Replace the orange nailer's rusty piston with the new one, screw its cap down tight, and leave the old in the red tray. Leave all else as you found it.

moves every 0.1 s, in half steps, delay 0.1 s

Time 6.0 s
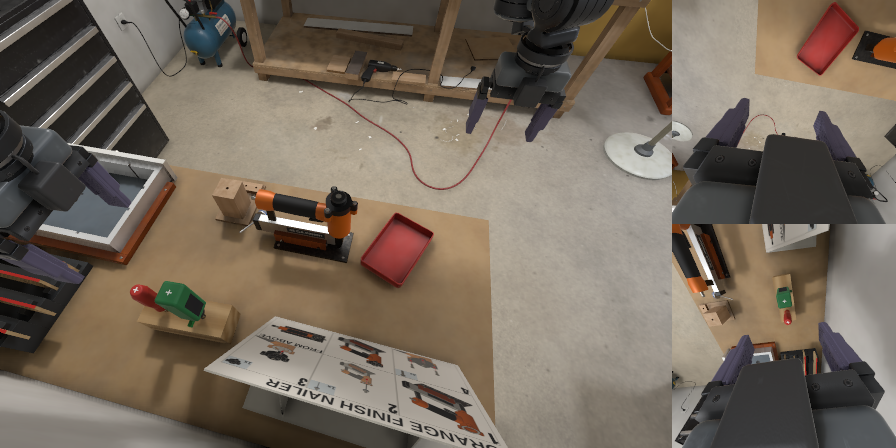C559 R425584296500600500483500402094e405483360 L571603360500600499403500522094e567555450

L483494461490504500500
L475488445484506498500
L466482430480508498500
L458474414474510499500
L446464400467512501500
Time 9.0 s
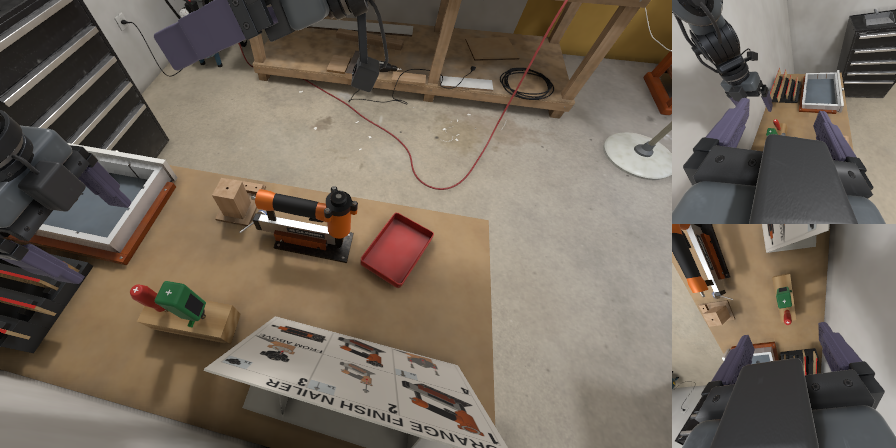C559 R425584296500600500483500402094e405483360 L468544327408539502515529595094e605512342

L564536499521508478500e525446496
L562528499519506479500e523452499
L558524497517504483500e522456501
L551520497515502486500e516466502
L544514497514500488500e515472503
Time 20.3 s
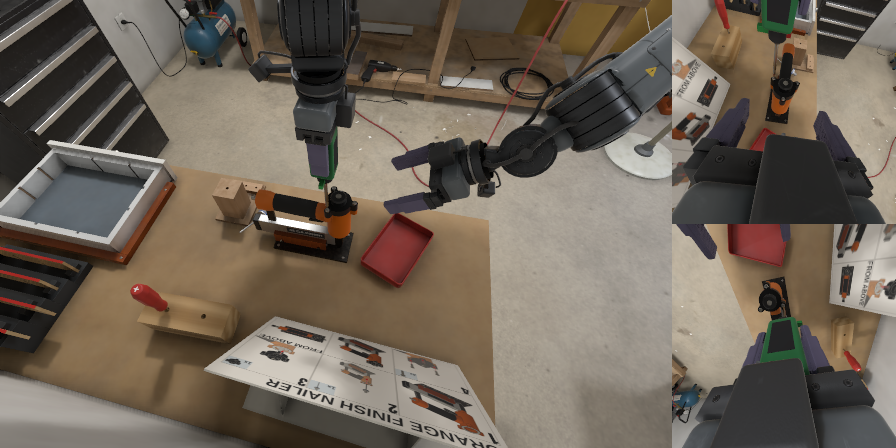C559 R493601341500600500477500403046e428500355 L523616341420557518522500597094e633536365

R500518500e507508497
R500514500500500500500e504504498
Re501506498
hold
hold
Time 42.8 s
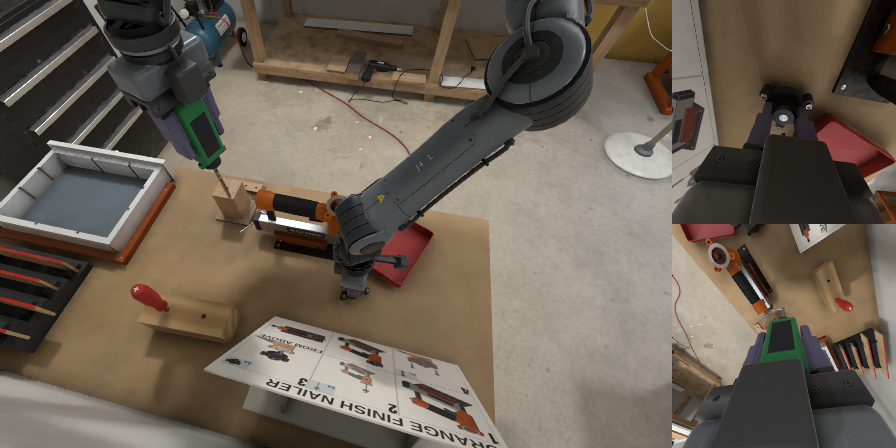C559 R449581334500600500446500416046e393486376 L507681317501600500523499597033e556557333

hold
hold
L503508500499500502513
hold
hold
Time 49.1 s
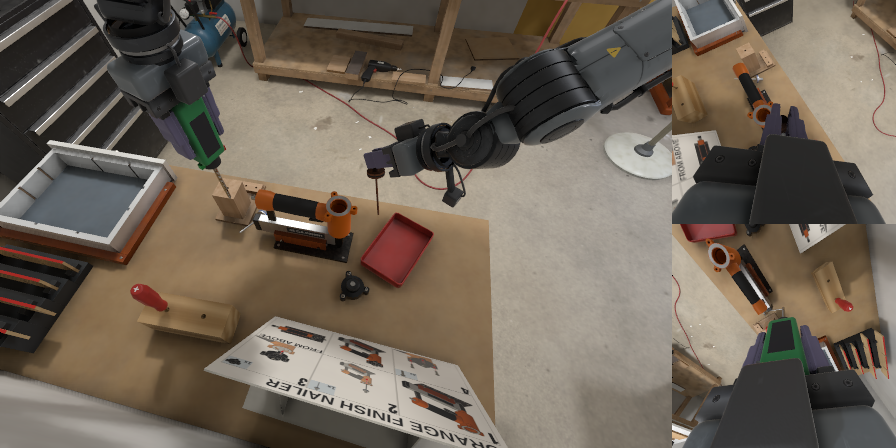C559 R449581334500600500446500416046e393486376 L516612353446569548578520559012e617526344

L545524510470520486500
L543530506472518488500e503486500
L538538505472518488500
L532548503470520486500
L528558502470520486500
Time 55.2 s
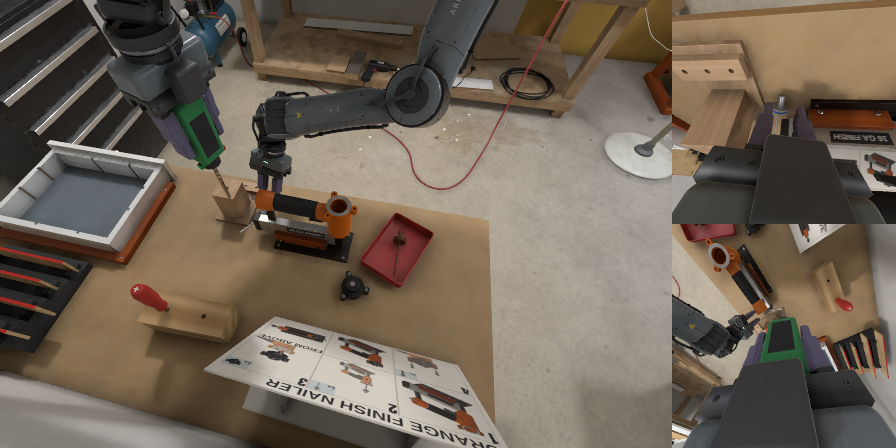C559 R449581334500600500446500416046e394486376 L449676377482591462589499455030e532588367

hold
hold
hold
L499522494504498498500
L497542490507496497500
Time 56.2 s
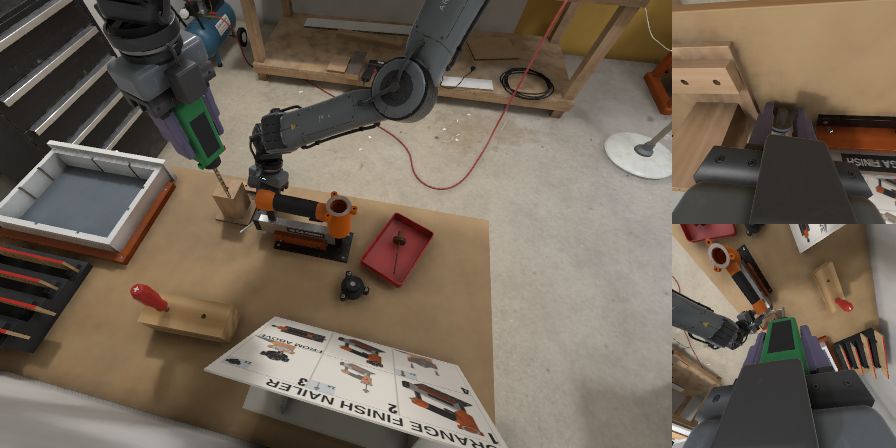C559 R449581334500600500446500416046e393486376 L447686374483592465590500456030e527587370

hold
hold
L498504499
L498506499
hold
hold
L498506499500500500470
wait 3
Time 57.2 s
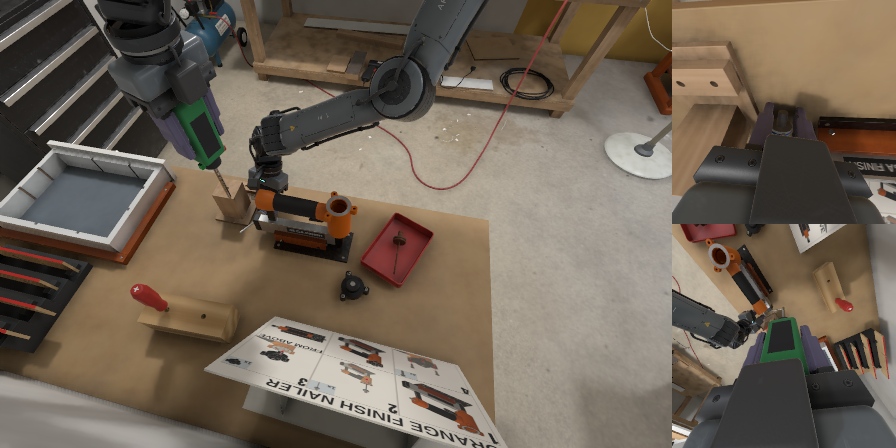C559 R450581334500600500446500416046e393486376 L447686374483592466590500456030e527587370

hold
hold
L500506497
hold
L500496503
L502476514
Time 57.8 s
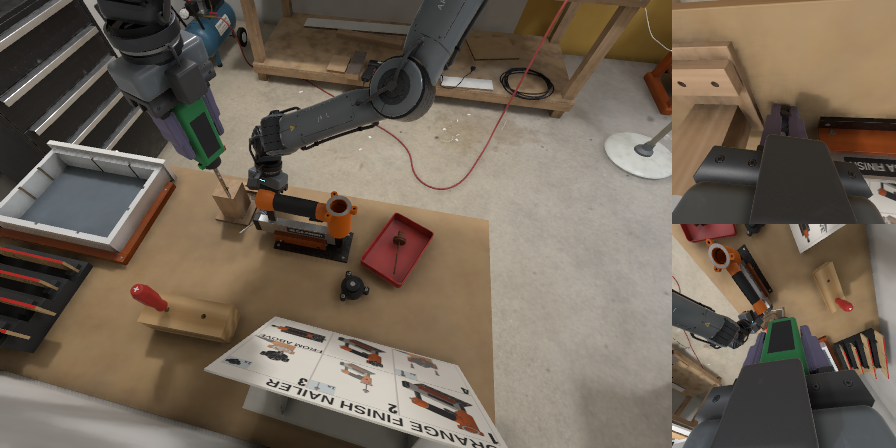C559 R449581334500600500446500416046e393486376 L447686375483592466590500456013e527587370

L504458522
L507456522
L506468516
hold
hold
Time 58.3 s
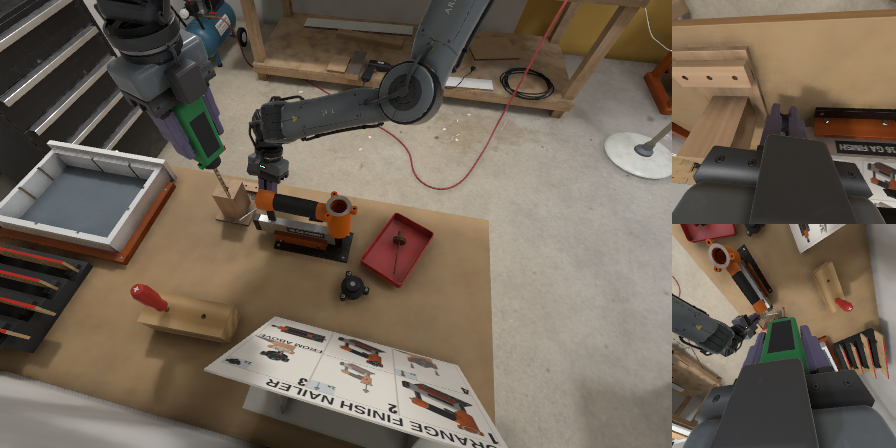C559 R449581334500600500446500416046e393486376 L448677379483592466590500456013e531588369

hold
hold
L504494525505494503500
L511490554511486508500
L516486575517482514500
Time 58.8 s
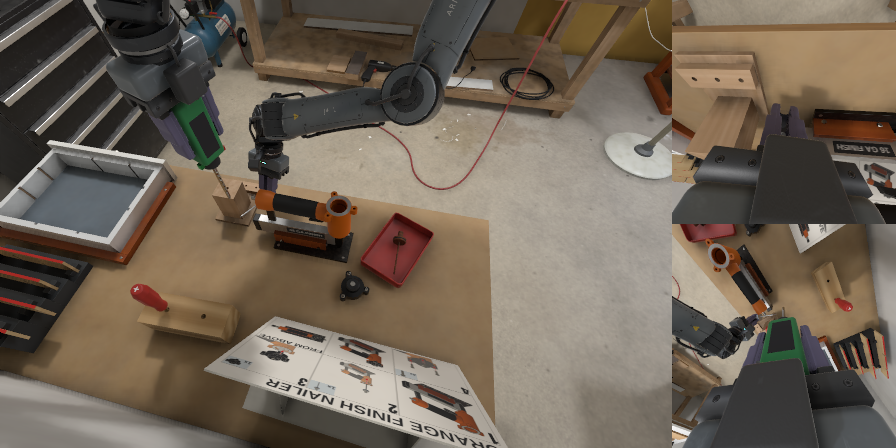C559 R449581334500600500446500416046e393486376 L450676385482593469592504461013e533590370

L518482579520478517500
L522476559523478516500
L525470535524478517500
L528466512524478517500
L529462501524478517500
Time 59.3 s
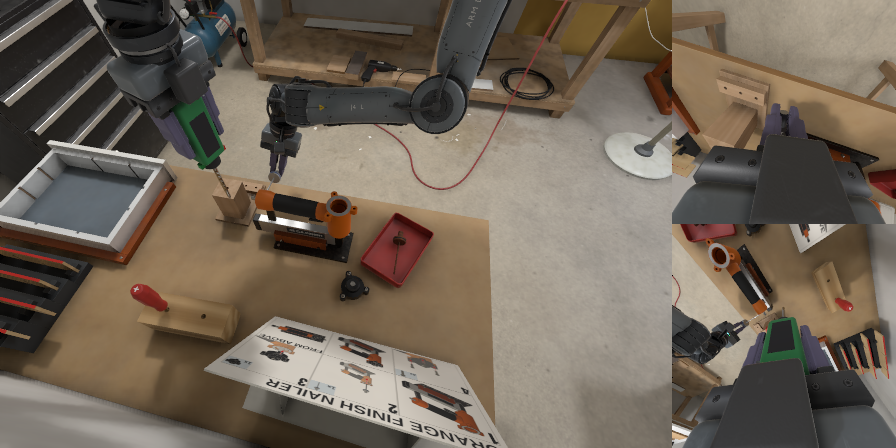C559 R449581334500600500446500416046e393486376 L456669398472595485595526484013e549596372

L526460494526480518500
L527462492526480518500
L529462491524480517500
L527460492526480516500
L526460491527480517500
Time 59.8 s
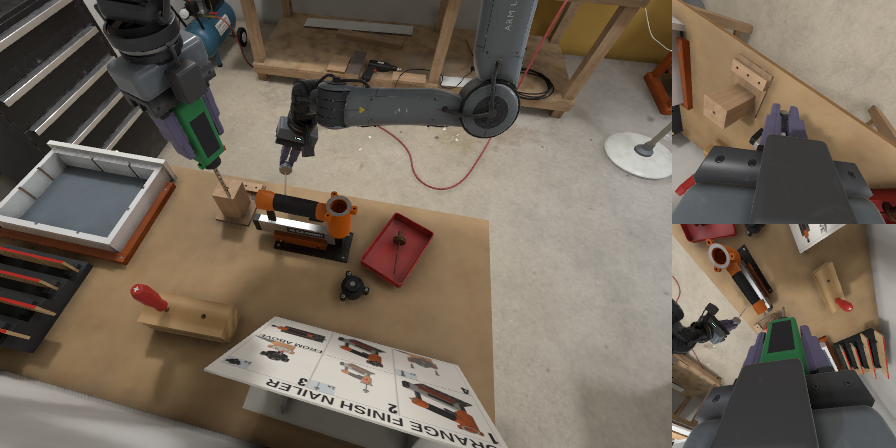C559 R449581334500600500446500416046e393486376 L464656396457590503589543514013e570597372

L526460491526480518500
L529458491524478517500
L527458492524478517500
L526458491526480518500
L527458490526480518500
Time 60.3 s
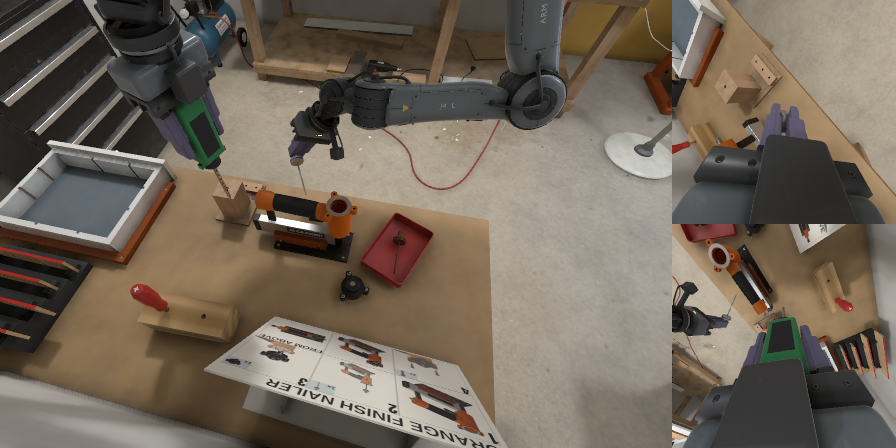C559 R449581334500600500446500416046e393486376 L472645394441579513576549543013e589594375

L527458490524480517500
L526458491524480517500
L527458490526480518500
L527458490527480517500
L528458488527478517500
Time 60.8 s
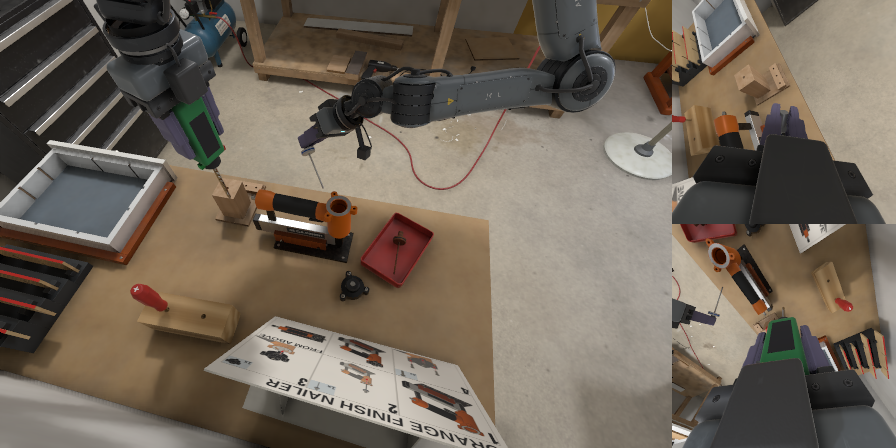C559 R449581334500600500446500416046e393486376 L479634391427566518559547566013e606587379

L526456487526478518500
L528456485526480518500
L527456482526482518500
L526456474525484520500
L525456464527486521500
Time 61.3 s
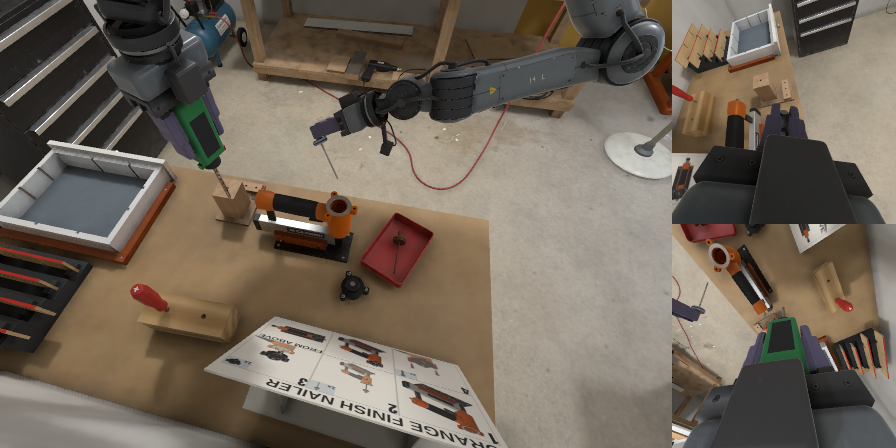C559 R449581334500600500446500416046e393486376 L487621385413546518536534587013e621577384

L522456452528488522500
L520458443527490524500
L521458436527492524500
L521458432527494524500
L521458429526496526500
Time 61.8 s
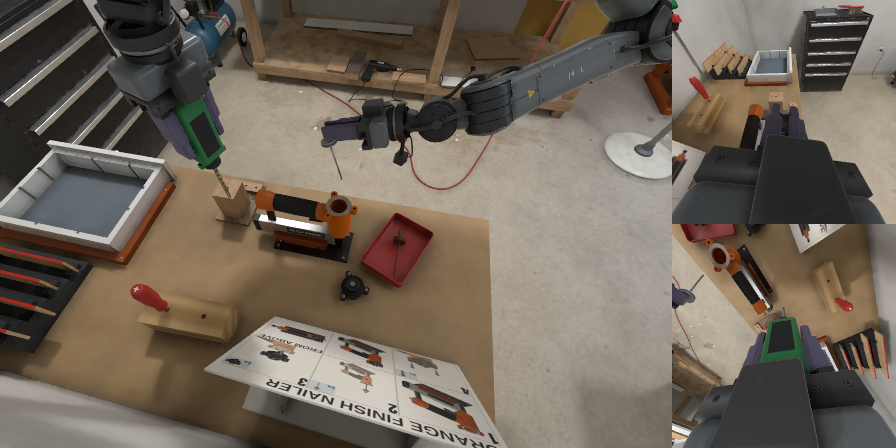C559 R449581334500600500446500416046e393486376 L493610370405523520524518595013e627569382

L519462428528498527500
L515476427524498525500
L512492428521500522500
L508502437517502517500
L506506450512502514500
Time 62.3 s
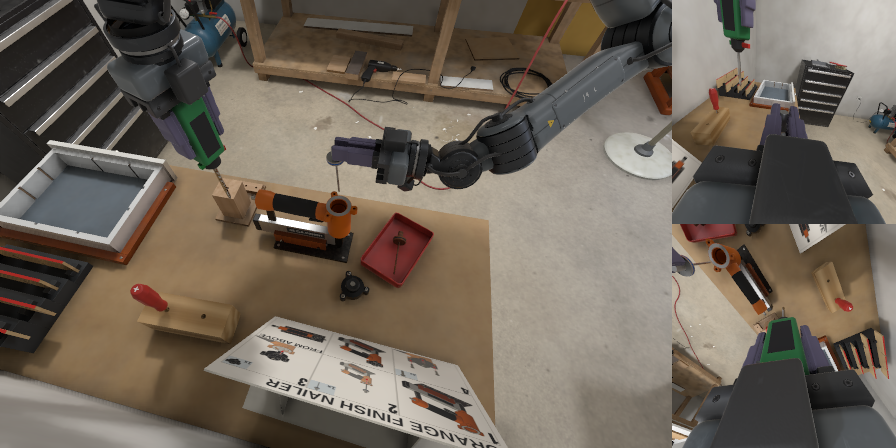C559 R449581334500600500446500416046e393486376 L497605351402498522522501598013e623572379

L503504475
L500502493
hold
L500500500
L500504500
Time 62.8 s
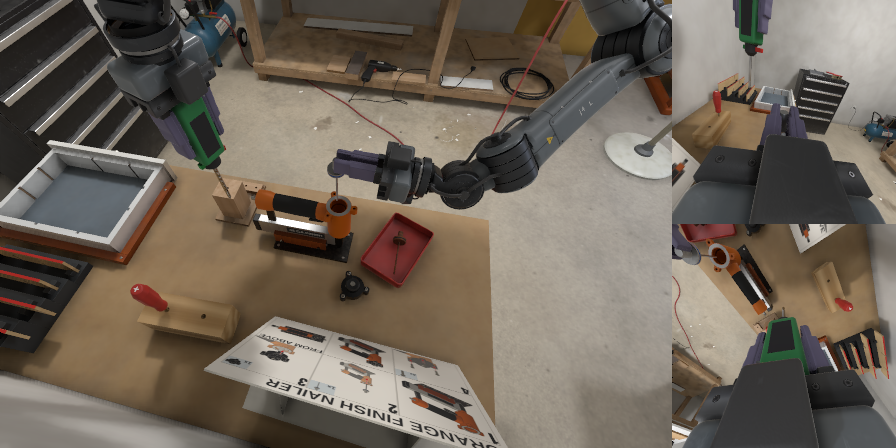C559 R449581334500600500446500416046e393486376 L497605348403495522522499598013e621574378

L502522501
L502542501497502500500
L499556502
L498562499
L500558500
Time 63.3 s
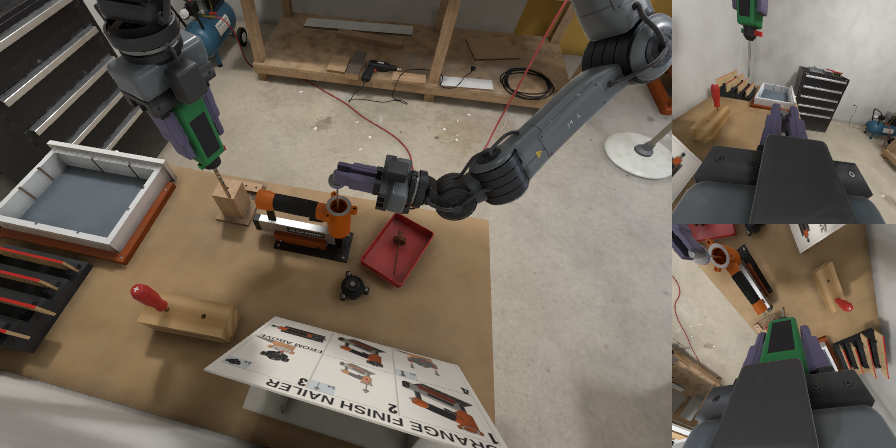C559 R449581334500600500446500416046e394486376 L497619348403494523523500597013e617578376

L500552500
L500546500
L500538500
L500530500
L501526498
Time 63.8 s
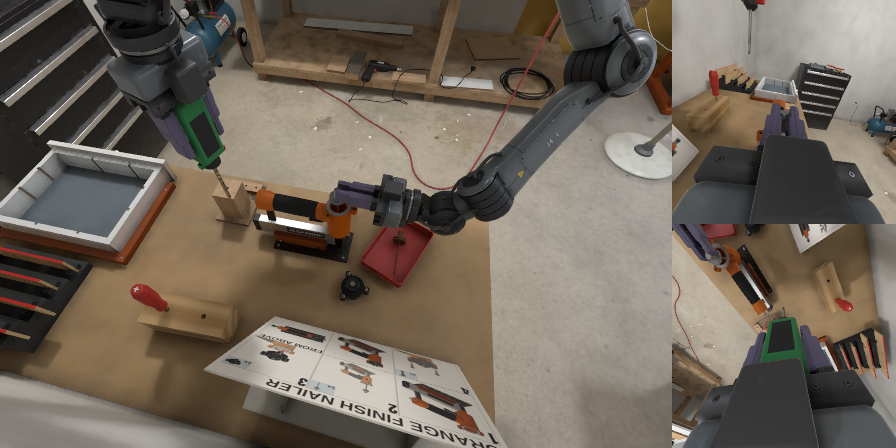C559 R449581334500600500446500416046e393486376 L497629348403495523523500597013e611581375

L498524499
L498522499
L500520500
L500520500
L500514500
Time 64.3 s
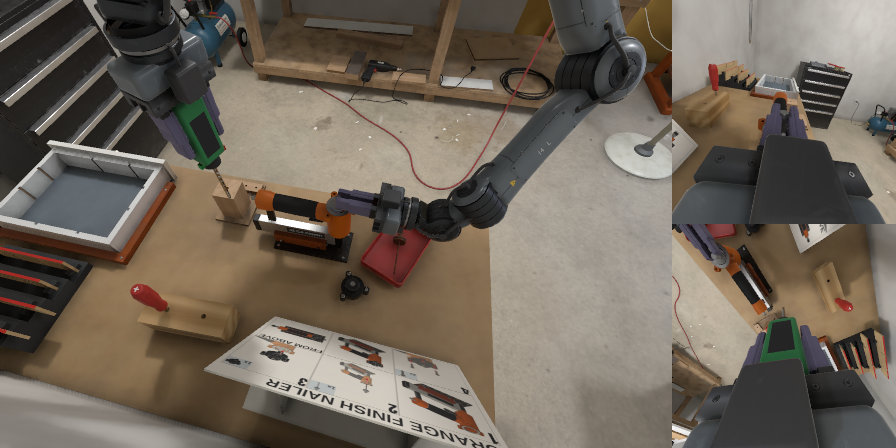C559 R450581334500600500446500416046e393486376 L498635348403495523523500597013e608583374

hold
hold
L497500500500498500536
hold
L497500500500500500500
hold
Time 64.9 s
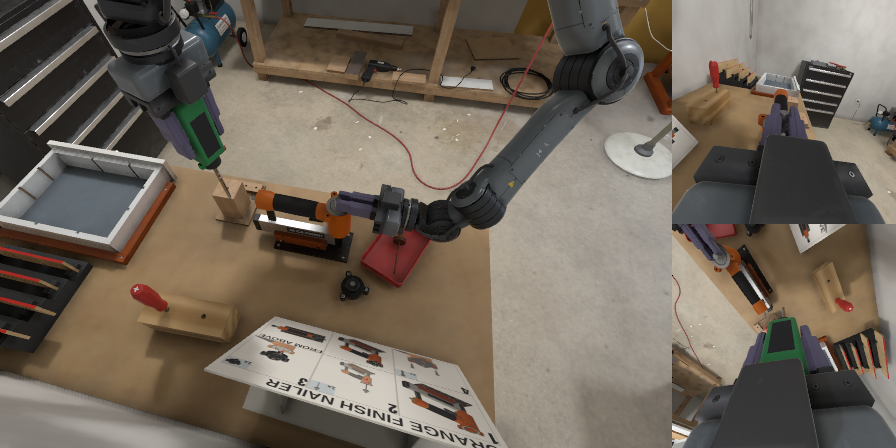C559 R449581334500600500446500416046e393486376 L498636348403495522522500598013e608583374

hold
hold
hold
hold
L504498498
L519488494
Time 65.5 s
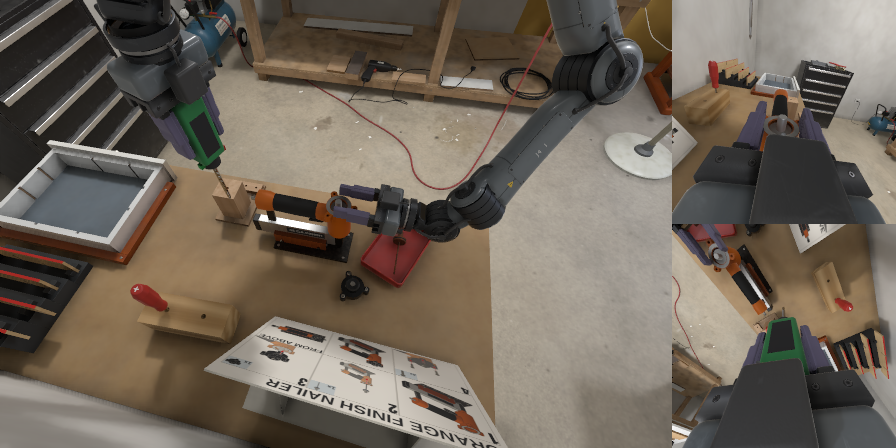C559 R449581334500600500446500416046e393486376 L497636348403495522522500597049e608583374

L534476490500500497500
L538476481498500489500
L530482472497500480500
L511492464494500474500
L497502459493500468500
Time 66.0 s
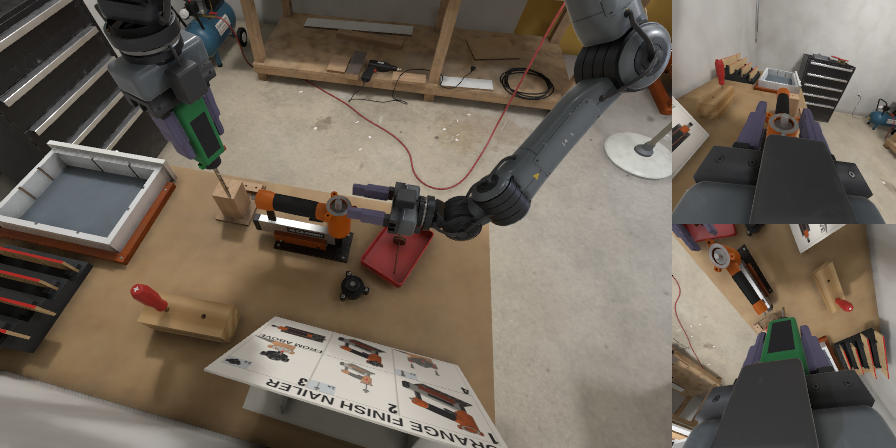C559 R449581334500600500446500416046e393486376 L505631343403506522522500598049e616576373

L493508458493500465500
L494510459491500464500
L493508461491502464500
L494508459494500464500e487476459
L494508459494500464500
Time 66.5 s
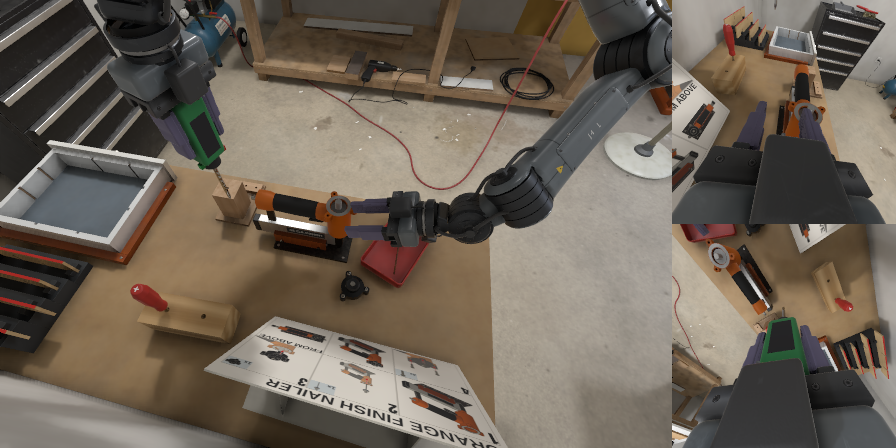C559 R449581334500600500446500416046e394486376 L503633331410539521523500597049e615570363

L498510462493500465500
L500516466491500464500
L501522471492500463500
L501528478494500464500
L503534482493500465500
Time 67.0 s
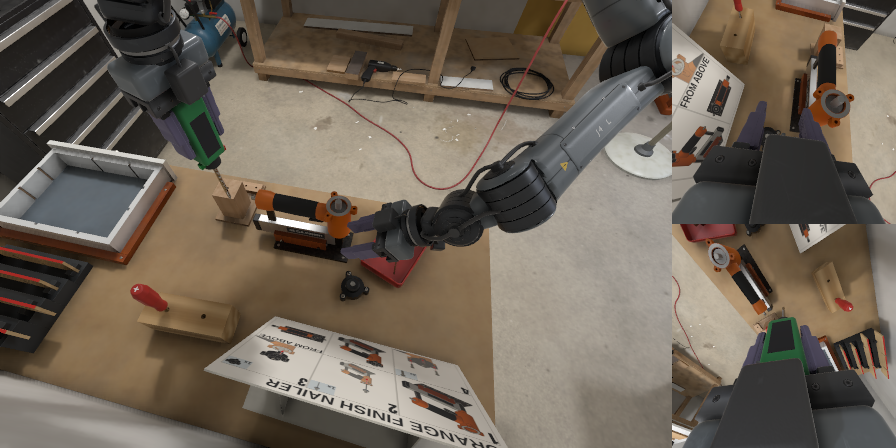C559 R449581334500600500446500416046e394486376 L503637322429568516522500598049e607567354

L505540489491500464500
L506544495491500464500
L506546495492500463500
L506544495492500463500
L507542493493500465500
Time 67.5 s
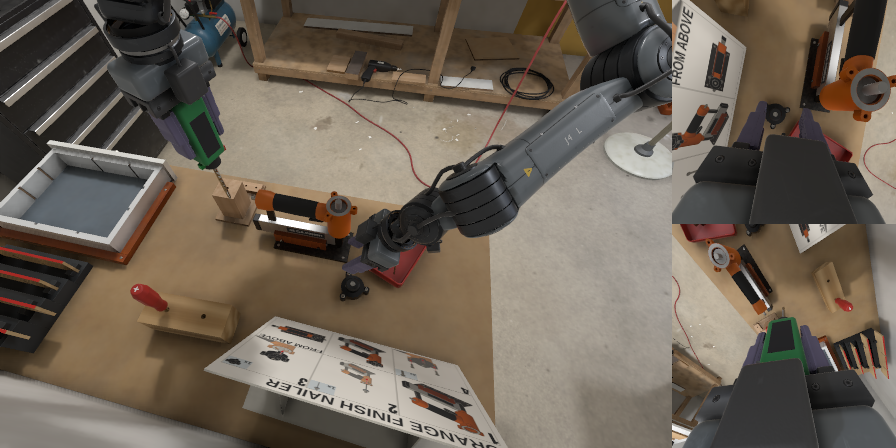C559 R449581334500600500446500416046e394486376 L504649320456589510522500597049e596567346

L509544494493500465500
L509542494492500463500
L506542495492500463500
L506544495493500465500
L506546495493500468500
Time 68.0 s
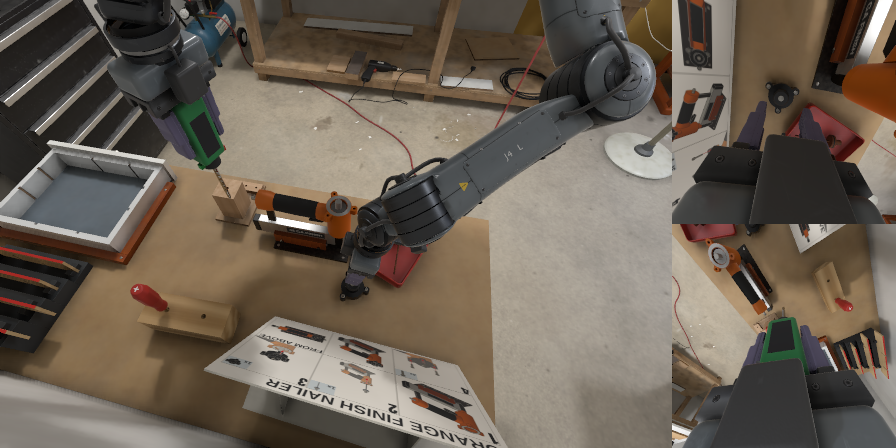C559 R449581334500600500446500416046e394486376 L507661318488599503522500598049e578569341

L505546496495500479500
L501544498
L503528500
hold
hold
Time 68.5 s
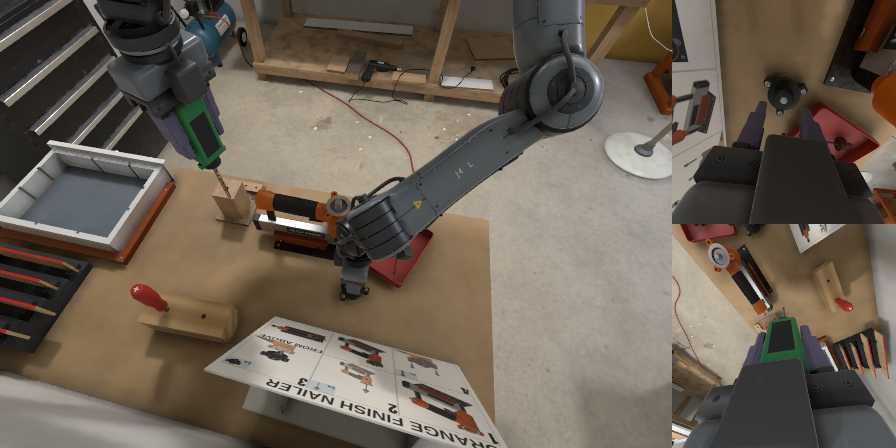C559 R449581334500600500446500416046e393486376 L507671317500600500522500598049e570572342

hold
L498516499500504500500
L496532499500506500500
L494534501500504500500
L497532500
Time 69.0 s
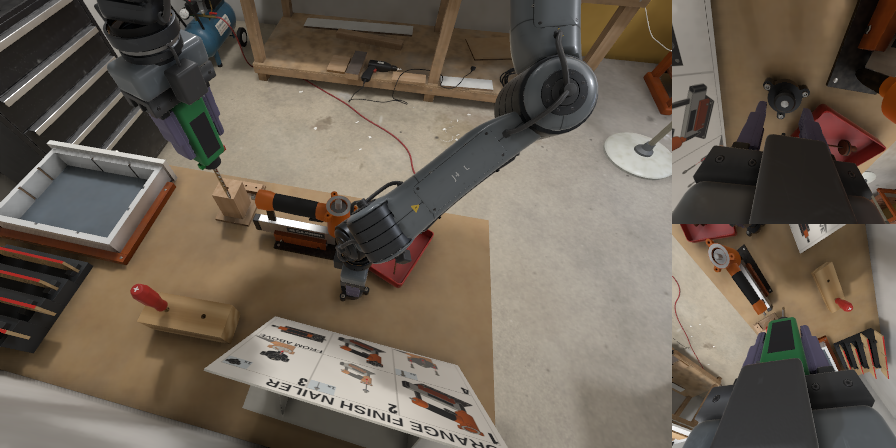C559 R449581334500600500446500416046e393486376 L507676317500600500525500597049e567573343

L501528498
L500524500
L500514500
hold
hold
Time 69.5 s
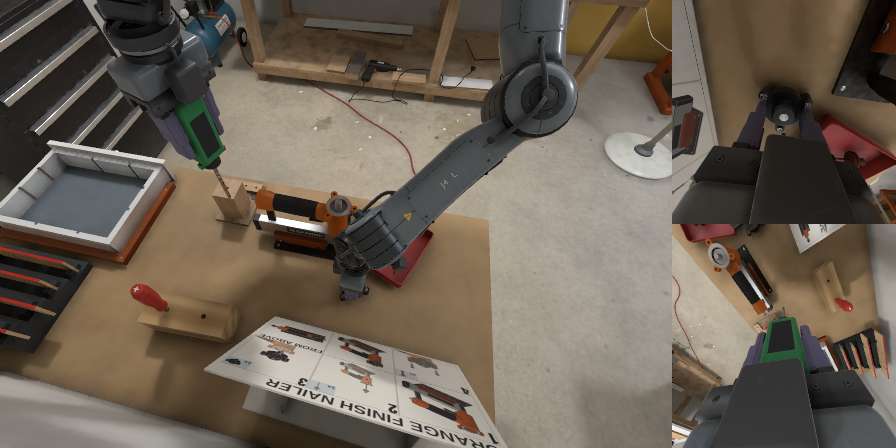C559 R449581334500600500446500416046e393486376 L507682317500600500525500597049e565575344

L501498498500502500460
L501500498500502500460
L500500500500500500460
hold
L498500499500500500464
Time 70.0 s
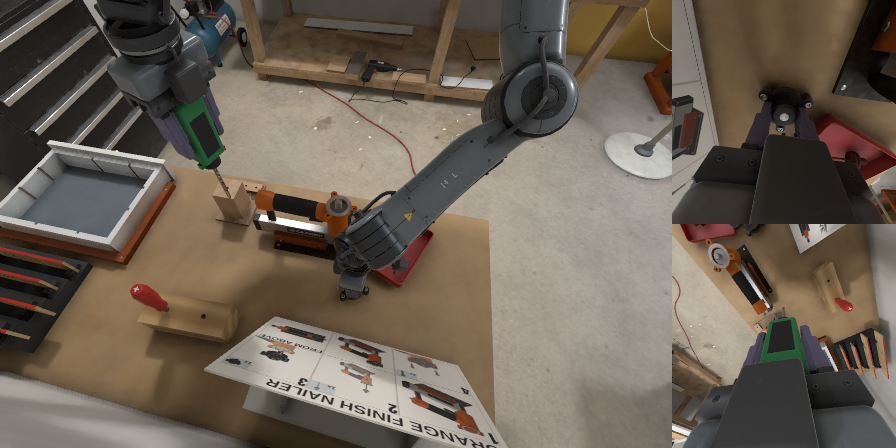C559 R449581334500600500446500416046e393486376 L507682317500600500526500597033e565575344

hold
L500496500
L500472500
L498444499
L498418499e531470478
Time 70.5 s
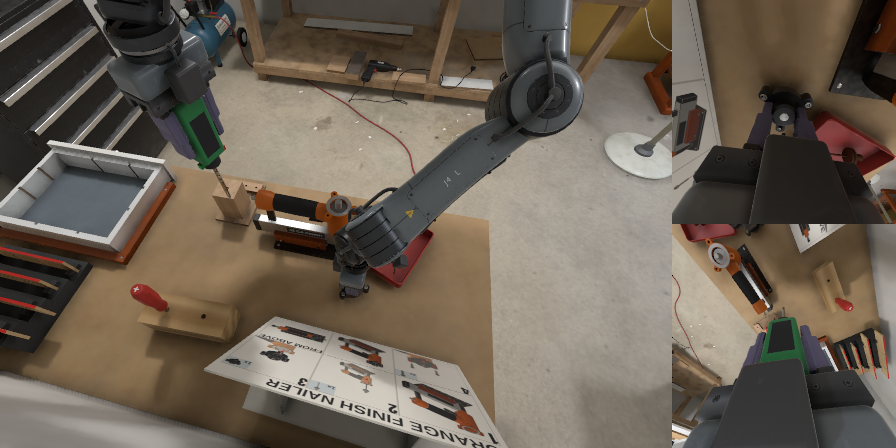C559 R449581334500600500446500416046e393486376 L507673317500600500526500597033e568573343

L498402506e530464475
L497392508e525454471
L496392509e517436463
L498394516e513420458
L502396526501498498500e512412459
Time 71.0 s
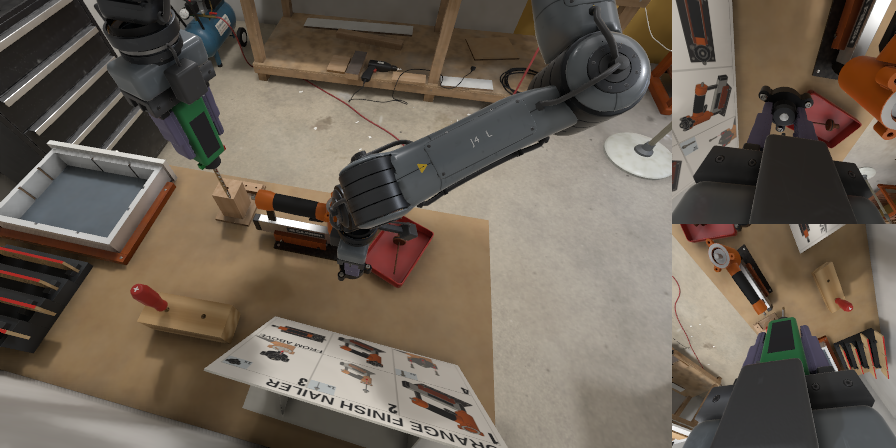C559 R449581334500600500446500416046e393486376 L506647320500600500526500597033e575558334

L506402541e513410465
L506412558e511412471
L512430577501498498500e506418477
L508448589503496500500e496426482
L483470583e461436482
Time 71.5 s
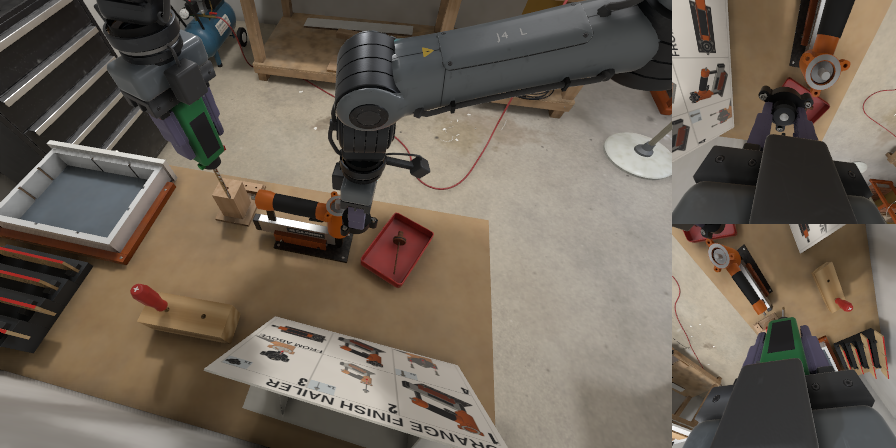C559 R449581334500600500446500416046e393486376 L508626337500600499523501597033e577536326

L457490568501498498500e422442482
L453510543e425466488
L466522517e451494497
L484516506e481504499
L494506501e496500499
